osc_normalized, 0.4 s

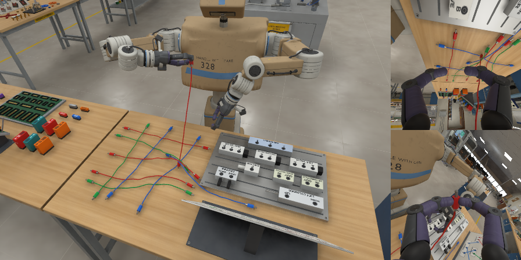R 352 -87 451, -41 89 -20, 65 44 62, 7, tips 0 -12 129, 0 12 130. L 383 -5 172, 1 -47 -88, 100 3 0, 30, tips 0 23 130, 0 -23 130. Base. Camera 1176 86 871, -72 -15 -68, -17 98 -4

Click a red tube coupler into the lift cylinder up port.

[-0.003, -0.004, 0.102, 0.000, 0.000, 0.000, 1.00, 0.000, 0.000, 0.000, 0.000, 0.000, 0.000, 0.000, 0.000, 0.000, 0.000, 0.000, 0.000, 0.52, 0.000, 0.000, 0.000, 0.000, 0.000, 0.000, 0.000, 0.000, 0.000]
